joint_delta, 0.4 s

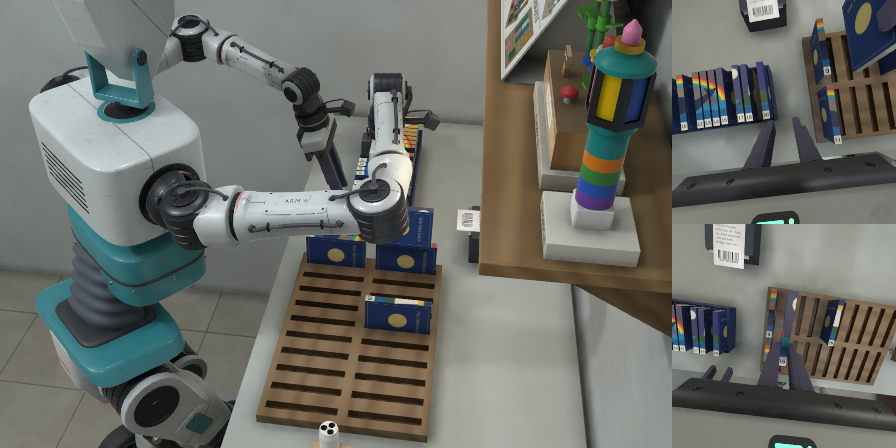R joints 104 52 -91 101 101 -98 98, 455 -262 222, -1 0 -100, -74 -67 1, 14. L joints 97 8 -97 87 88 -70 33, 490 -78 149, 20 -22 -96, -74 -67 -1, 32. Torso joints 321. Base. Camera -421 -1214 1191, 49 62 -62, 78 -63 -1

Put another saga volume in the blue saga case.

R494273483294502527516486 L504435482599456507673500 T499 B500500500
